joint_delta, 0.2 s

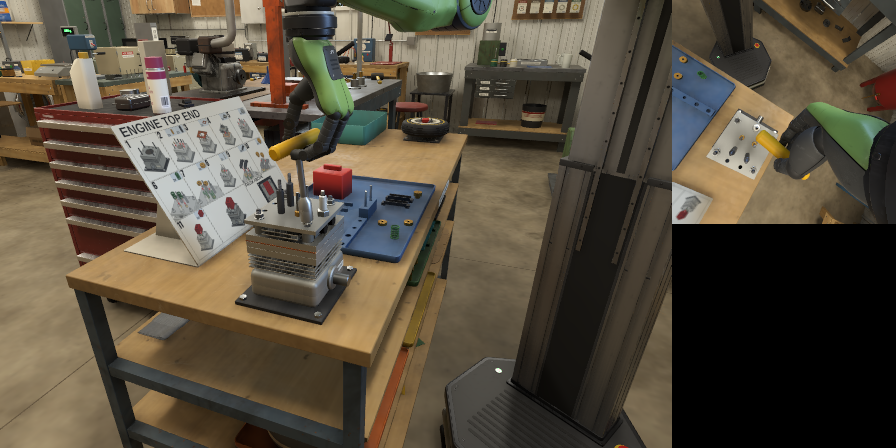R joints 53 -3 49 -103 -116, 645 -174 1099, 28 -51 -82, -39 72 -58, 14, tips 14 32 124, 21 61 125, 4 61 126, -13 60 122. Torso joints 923. Base. Camera 958 321 1240, -55 -72 -42, -79 61 -1

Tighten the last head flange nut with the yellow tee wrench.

R526501448528662486t498515495i500493498m500493497r500498499
